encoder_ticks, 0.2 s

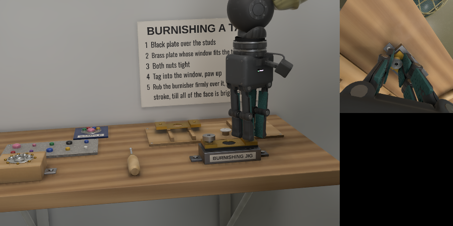R joints 151 35 46 128 -50 -65 64, 521 -107 58, 0 1 -100, -1 100 1, 21. Torso joints 398. Camera -155 589 334, 78 -58 -24, -60 -80 -3
3768,2448,2574,3507,1479,1311,2779,21,398

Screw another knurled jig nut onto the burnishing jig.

3818,2404,2511,3506,1525,1361,3048,0,398
